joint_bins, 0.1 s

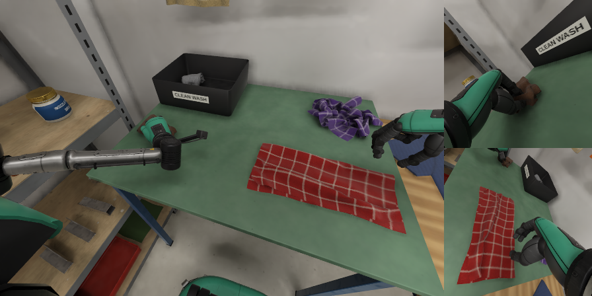R joints 59 70 -45 107 100 -71 -32, 478 -253 992, 0 0 -100, 48 88 0, 28, tips 15 25 124, 24 69 126, 7 68 125, -10 40 66, -21 39 60. L joints 58 66 -83 117 -7 -97 110, 504 379 885, 40 44 -80, -53 -60 -60, 6, tips 16 -31 125, 21 -50 126, 4 -52 126, -13 -48 122, -27 -49 110. Torso joints 256. Base. Head 17 41. Camera 127 24 1308, 64 22 -74, 29 -95 -3

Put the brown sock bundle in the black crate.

128 128 128 128 128 128 128 76 128 128 128 128 128 128 128 128 128 128 128 128 128 128 128 129 129 129 130 129 127 126 0 128 128 128 128 128 128 128 128 128 128 128 128 128 128 128 128 128 128 128 128 128
